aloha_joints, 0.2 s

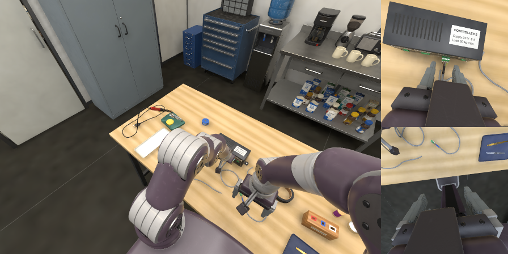R joints -41 13 14 124 0 29 41, 287 8 324, 0 0 -100, 0 -100 0, 94. L joints 1 45 79 26 64 2 -68, 562 193 69, 49 -3 -87, -6 -100 0, 43. Torso joints 911. Camera 6 48 935, 53 40 -75, 60 -80 0
[0.025, 0.779, 1.383, 0.447, 1.111, 0.043, -1.188, 0.45, -0.717, 0.220, 0.236, 2.171, -0.002, 0.515, 0.719, 1.00, 0.911]

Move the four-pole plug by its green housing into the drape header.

[0.020, 0.886, 1.335, 0.377, 1.113, 0.039, -1.180, 0.45, -0.719, 0.219, 0.237, 2.173, -0.001, 0.514, 0.720, 1.00, 0.911]
